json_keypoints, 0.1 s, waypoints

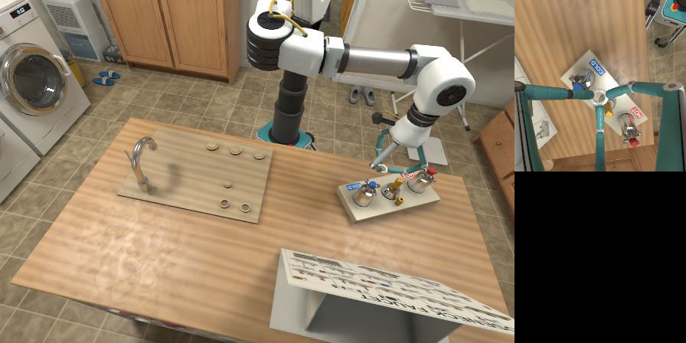R 572 -410 120, 0 -3 -100, 25 97 -3, 24, tips 0 -18 166, 16 8 167, -16 9 167. Base. Camera 571 -982 698, -36 47 -81, 75 66 5
{"arm": {"points": [571.6, -406.3, 239.7, 566.3, -430.8, 120.3, 577.1, -388.3, 119.2], "thumb": [0.0, -18.4, 165.5], "index": [15.9, 8.3, 167.2], "middle": [-16.2, 9.2, 167.0]}, "base": [0.0, 0.0, 0.000]}

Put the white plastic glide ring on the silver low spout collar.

{"arm": {"points": [621.4, -367.8, 237.2, 616.9, -381.7, 117.2, 624.9, -353.9, 117.1], "thumb": [0.0, -15.5, 164.0], "index": [12.6, 5.8, 165.6], "middle": [-13.2, 7.6, 164.8]}, "base": [0.0, 0.6, 0.000]}
